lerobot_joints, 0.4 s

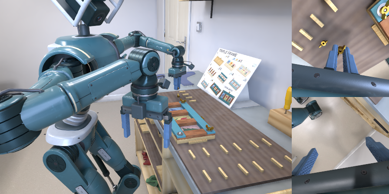R joints 91 86 -75 133 -79 101 -22, 300 -331 194, 0 0 -100, 94 -34 0, 110. L joints 110 77 -119 111 -90 80 -6, 396 387 94, 1 1 -100, -62 -79 -1, 13. Torso joints 378. Base. Camera 368 -844 515, -12 92 -36, 99 12 -2
{"right_j1.pos": 91.2, "right_j2.pos": 86.2, "right_j3.pos": -75.4, "right_j4.pos": 133.3, "right_j5.pos": -78.7, "right_j6.pos": 101.2, "right_j7.pos": -21.7, "right_grip.pos": 100, "left_j1.pos": 110.2, "left_j2.pos": 77.1, "left_j3.pos": -118.7, "left_j4.pos": 110.8, "left_j5.pos": -89.6, "left_j6.pos": 80.0, "left_j7.pos": -5.6, "left_grip.pos": 12, "t1.pos": 378.2, "forward.pos": 0.0, "left.pos": 0.0, "turn_left.pos": 0.0}

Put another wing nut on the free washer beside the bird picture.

{"right_j1.pos": 91.2, "right_j2.pos": 86.3, "right_j3.pos": -75.4, "right_j4.pos": 133.3, "right_j5.pos": -78.7, "right_j6.pos": 101.2, "right_j7.pos": -21.7, "right_grip.pos": 100, "left_j1.pos": 108.8, "left_j2.pos": 76.0, "left_j3.pos": -117.4, "left_j4.pos": 122.1, "left_j5.pos": -91.3, "left_j6.pos": 79.9, "left_j7.pos": 7.0, "left_grip.pos": 7, "t1.pos": 378.2, "forward.pos": 0.0, "left.pos": 0.0, "turn_left.pos": 0.0}
